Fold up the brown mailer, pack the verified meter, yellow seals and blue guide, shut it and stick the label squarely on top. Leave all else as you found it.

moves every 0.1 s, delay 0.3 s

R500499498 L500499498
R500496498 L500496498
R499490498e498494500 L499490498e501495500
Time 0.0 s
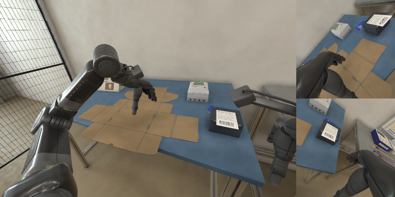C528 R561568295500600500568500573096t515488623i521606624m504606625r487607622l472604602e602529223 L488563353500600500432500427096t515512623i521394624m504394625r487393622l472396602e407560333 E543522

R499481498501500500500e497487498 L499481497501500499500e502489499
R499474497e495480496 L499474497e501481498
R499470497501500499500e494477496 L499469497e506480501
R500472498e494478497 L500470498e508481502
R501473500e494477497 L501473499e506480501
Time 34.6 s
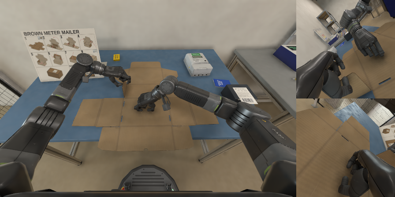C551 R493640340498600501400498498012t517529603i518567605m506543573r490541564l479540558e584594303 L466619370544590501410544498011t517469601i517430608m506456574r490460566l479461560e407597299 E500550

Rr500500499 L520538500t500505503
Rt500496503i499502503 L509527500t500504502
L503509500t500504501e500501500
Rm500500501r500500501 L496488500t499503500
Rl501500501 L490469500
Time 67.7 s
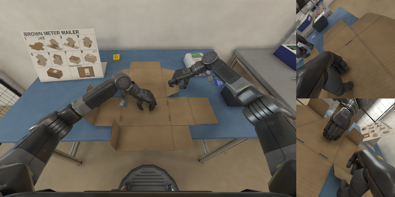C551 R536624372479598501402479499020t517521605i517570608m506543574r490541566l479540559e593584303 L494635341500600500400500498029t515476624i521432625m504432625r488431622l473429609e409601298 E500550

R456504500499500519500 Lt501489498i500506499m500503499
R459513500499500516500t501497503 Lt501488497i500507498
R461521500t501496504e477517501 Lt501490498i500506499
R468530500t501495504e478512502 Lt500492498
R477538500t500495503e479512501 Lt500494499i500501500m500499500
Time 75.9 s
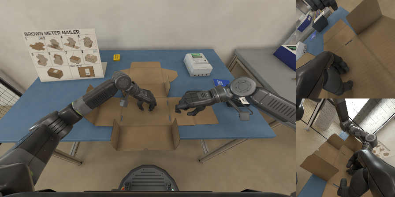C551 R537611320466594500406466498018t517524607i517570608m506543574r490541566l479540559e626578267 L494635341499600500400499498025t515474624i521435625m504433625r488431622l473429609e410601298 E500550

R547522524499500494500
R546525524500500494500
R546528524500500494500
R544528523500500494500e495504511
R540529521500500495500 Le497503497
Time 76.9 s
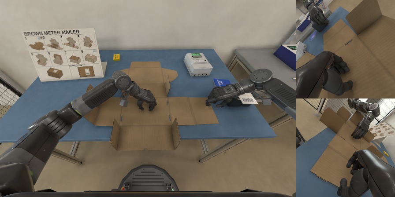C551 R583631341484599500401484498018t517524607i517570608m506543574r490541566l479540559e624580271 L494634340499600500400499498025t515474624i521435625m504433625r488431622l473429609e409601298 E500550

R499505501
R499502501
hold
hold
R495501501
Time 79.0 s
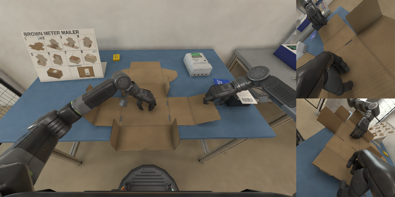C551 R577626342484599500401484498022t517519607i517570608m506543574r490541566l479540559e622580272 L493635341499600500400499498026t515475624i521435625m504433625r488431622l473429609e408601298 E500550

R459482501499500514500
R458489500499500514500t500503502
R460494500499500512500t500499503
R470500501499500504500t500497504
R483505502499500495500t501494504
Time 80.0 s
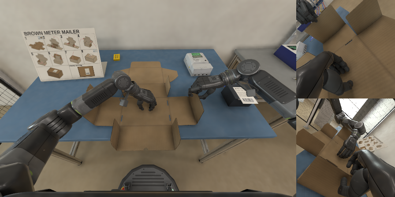C551 R552612342466594500406466498016t517525607i517570608m506543574r490541566l479540559e621582276 L494634340500600500400500498026t515474624i521435625m504432625r488431622l473429609e409601298 E500550

Ri500499500
Rt500501499i501495500
hold
Ri501495500
Ri500495500
Ri500495500
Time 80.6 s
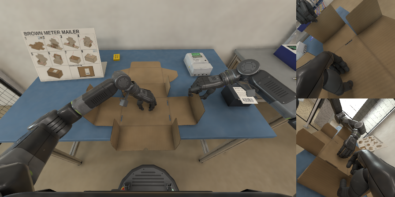C551 R552612342465594500406465498019t517522607i517569608m506543574r490541566l479540559e621582276 L494634340500600500400500498026t515474624i521435625m504433625r488431622l473429609e409601298 E500550

Ri500495500
Ri501495500
Ri501495500
Ri501495500
Ri500495500
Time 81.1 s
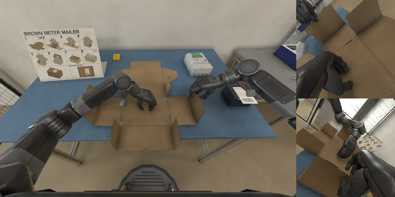C551 R552612342465594500406465498014t517523607i518561608m506543574r490541566l479540559e621582276 L494634340499600500400499498026t515474624i521435625m504433625r488431622l473429609e409600298 E500550

Ri500495500
Rt500502499i500499499
Rt500507498i501496497m500500499r500500499l500500499
Rt501513495i502491493m500500497r500500497l500500497
Rt502518493i503486490
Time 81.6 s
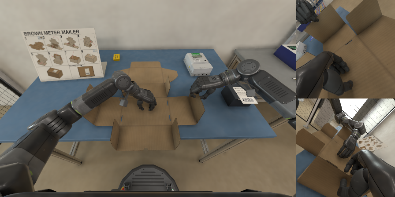C551 R552612342465594500406465498011t517523607i519554608m506543574r490541566l479540559e621582276 L494634340499600500400499498026t515474624i521435625m504433625r488431622l473429609e409600298 E500550

Rt501513494i502490493m500500497r500500497
Rt502515493i503486492m500500497r500500497l501501498
Rt502515493i503484491m500500497l501501498
R495490501500500496500i504483489m500500497r499500497l501501498
R492477501500499490500i504483487m500500497r499500497l500500498
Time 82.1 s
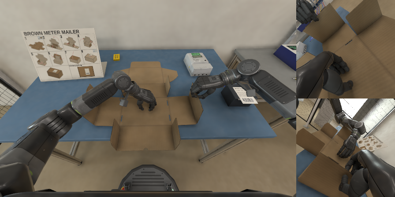C551 R553612342466594500406466498000t518533605i520550605m506543571r491541563l479540556e621582276 L494634340499600500400499498026t515474624i521435625m504433625r488431622l473429609e409600298 E500550

R486467501500499486500
R482466501499500486500t502514490m500500497r500501497l500500498e493480522
R477467501500500487500
R473470501500500488500
R469475501500499488500m500501498r500501499l500501499
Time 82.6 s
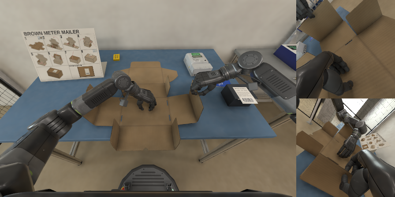C551 R551605342476597500403476498000t518533607i520549607m506544566r490540559l479540553e620578279 L494634340499600500400499498026t515475624i521435625m504433625r488431622l473429609e409600298 E500550

R467480501500500489500
R468490500500500487500
R472503501500500484500r500501499
R483517501500500481500
R495528501500500480500
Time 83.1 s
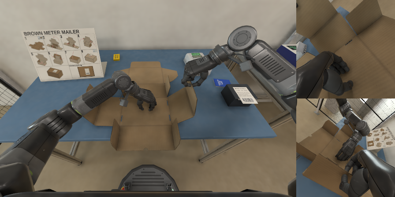C551 R539592342498600500400498498000t518534607i520548607m507544563r490542557l478541551e613570292 L494634340499600500400499498026t515474624i521435625m504433625r488431622l473429609e409600298 E500550

R505534501500500482500
R507537501500499485500
R507538501500499487500e496505502
R506538501500499488500
R505538501500500489500
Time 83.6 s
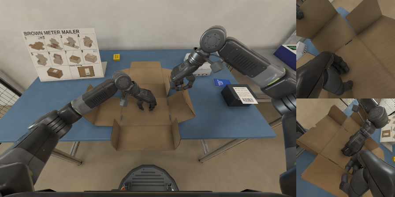C551 R535599342528596501404528499000t518534607i520549607m507545563r490543556l478542551e604567302 L494634340500600500400500498026t515474624i521435625m504433625r488431622l473429609e410601298 E500550

R503539501500500490500
R500539501499500491500
R497539501499500491500
R497530501500500493500
hold
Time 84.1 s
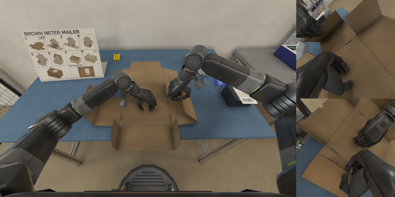C551 R539617342548588501412548499000t518534607i520548607m507545563r490543556l478542551e600571303 L494634341500600500400500498026t515474624i521435625m504433625r488431622l473429609e410601298 E500550

Rt501513491
hold
hold
hold
R507501501499499503500t500508496i502490493
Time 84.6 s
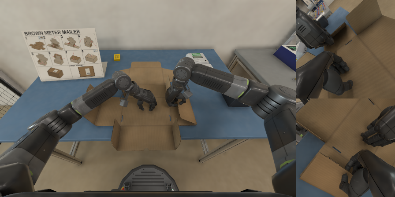C551 R538627342557582502418557500000t518534606i520550607m507545563r490543556l478542551e597575305 L495634341500600501400500498026t515473624i521434625m504432625r488431622l473429609e410601298 E500550

R510497501499499505500t500501500i500499500
R513493501499500507500t500499500i500500501
R514493502498500507500t500498500i500501501
R513491502499500507500t500496501i500501500
R511489501499500507500t500496501i499502500
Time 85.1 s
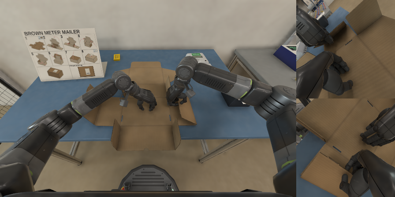C551 R539625342554584502416554499000t518535606i519551607m507545563r490543556l478542551e598575305 L495634341500600500400500498026t515473624i521434625m504432625r488431622l473429609e410601298 E500550

R511486500499500508500t500492500i499511500m500500502r500498502l500499502
R512485501499500509500t499486499i498517500m500499503r500498506l500499503
R514483501500500510500t498485500i498516500m500499508r500500505l501497504
R516480501500500510500t498487500m500501507r500499503l501499505
R518475502500500511500t498495500m500500506r500500502l500500503
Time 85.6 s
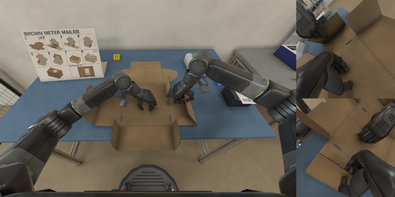C551 R544620342543590501410543498009t518527607i519557608m507545563r490541557l478541552e604573299 L494634340500600500400500498026t515474624i521435625m504433625r488431622l473429609e410601298 E500550

R518472502499500512500t500502500m500500505r500500502l500500503
R519468502499500512500r500500502
R518469501499500511500t501503499r500500502l500500502
R512478501500500507500t500502500r500500502
Rt500503500r500500502
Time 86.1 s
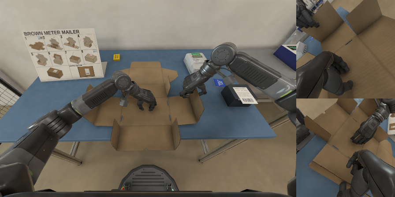C551 R551609342525597501403526498026t516516607i517570608m507544573r490541563l478539558e613571292 L494634340500600500400500498026t515474624i521435625m504433625r488431622l473429609e410601298 E500550

Rt500504500l501500501
R499500502t501504500
Rt501504500r500500501
Rt501502501i500501502m500500501
Rt501496508i499508510m499501511r499500503l500499501
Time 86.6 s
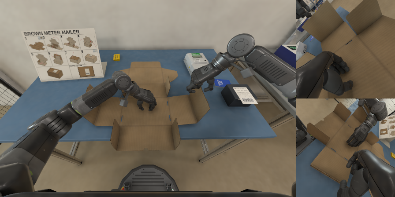C551 R555602342517598501402517498021t516521607i517570608m507544574r490541565l479539560e617569288 L494634340500600500400500498026t515474624i521435625m504433625r488431622l473429609e410601298 E500550

Rt501483516i501522517m498509532r499501525l501497513
Rt501471516i502527514m498537547r496526551l499509537
Rt499471508i504523506m498559538r494558551l494540547
Rt497480501i504511501m499553519r498560530l492567528
Ri503507499r501543506l491556506
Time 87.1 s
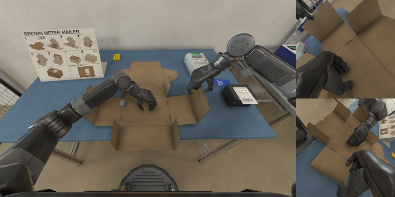C551 R555602342518598501402518498037t518513619i516586623m505546596r490539580l480536567e617568288 L494634340500600500400500498026t515474624i521435625m504433625r488431622l473429609e410601298 E500550

Rm500511499r503516498l498530493
Rr501508499l500508496
R496497491499500502500t499506501i500492501m500494500r500494500l502494503e505496494
R490492472498500505500t500512501i500488501m500488500r500488500l501491504
R485487456497501508500t500516501i500488500m500488500r500489500l501491504
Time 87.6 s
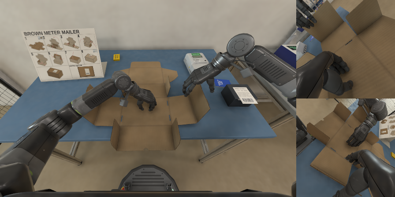C551 R555602342518598501402518498096t515488623i521605624m504606625r488604622l471602604e617568288 L494634340500600500400500498026t515474624i521435625m504433625r488431622l473429609e410601298 E500550

R483486449496501508500t500513500i500489500m500488500r500490500l500491503
R480487449495500508500t500512500i500489500m500488500r500489500l500490502
R477491451495500508500t500513500i500488500m500488500r500489500l500486501
R471500458495500507500t500513500i500489500m500488500r500489500l500487500
R465513465494500504500t500511500i500488500m500488500r500488500l500489500
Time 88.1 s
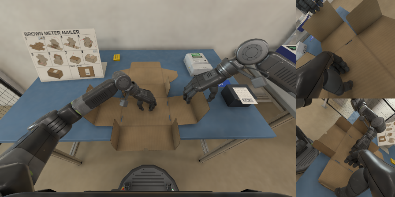C551 R549598325508600497400508498070t515505624i521589625m504591625r488591622l472591608e622567281 L494635341500600500400500498026t515474624i521435625m504433625r488431622l473429609e410601298 E500550

R461524474494500502500t500509500i500488500m500488500r500488500l500488500e492511512
R463530482495500501500t500509500i500488500m500488500r500488500l500495500
R470533488497500501500t500509500i500494500m500495500r500494500l500495500
R480536493498500501500t500503500i500496500m500495500r500494500l500497500
R489537497t500503500i500498500m500497500l500497500
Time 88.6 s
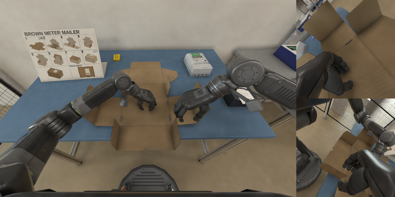C551 R534602306501599489400501498035t515522624i521570626m504572625r488572622l472570609e623569278 L494635341500600500400500498026t515474624i521435625m504433625r488431622l473429609e410601298 E500550

R496536500t500505498i500495499m500497499
R499528501t500502500i500499500m500498500
R500515502t500505499i500497499m500498500
R500505502500500500500t501510497i500495498m500497499
Rt500499500i500501500m501500500
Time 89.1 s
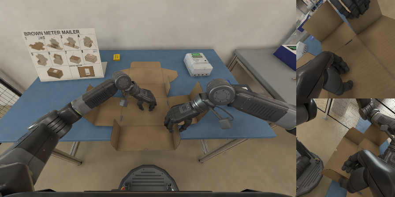C551 R526619303500599486400500498019t515530624i521563625m504565625r488565622l472567609e620577281 L494635341500600500400500498026t515474624i521435625m504433625r488431622l473429609e410601298 E500550

Ri500503501m500501500
R499499501
Rt500500501i500499500m500497500r500496500l500496500
Rt500503501i500495500m500496500r500494500l500495500
Rm500496500l500495500
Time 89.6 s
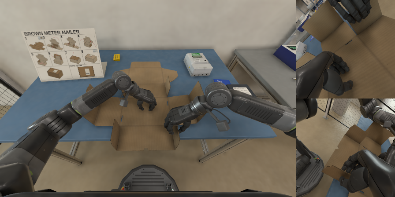C551 R527622303500599486400500498017t515531623i521563625m504564625r488565622l472567609e620579280 L494635341500600500400500498026t515474624i521435625m504433625r488431622l473429609e410601298 E500550

Rt500504500i500496500m500496500r500494500l500495500
Rt500505500i500495500m500496500r500494500l500495500
Rt500505500i500495500m500495500r500494500l500495500
Rt500505500i500495500m500495500r500495499l501495500
Rt500505500i500495500m500495500l501495500
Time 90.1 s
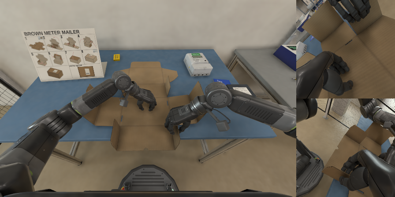C551 R526621303500599486400500498010t515534625i521558625m504559625r488557622l472560609e619579280 L494635341500600500400500498026t515474624i521435625m504433625r488431622l473429609e410601298 E500550

R500499503t500501499i500497500m500498500r500499500
R500493512498500500500t500507497i500497498m500500499r500499499l500497500
R499488521497500500500t501514494i499495497m500499498r500498499l500498500
R499486528496500500500t501519493i499493496m500497498r500497499
R499488530496500500500t501517494
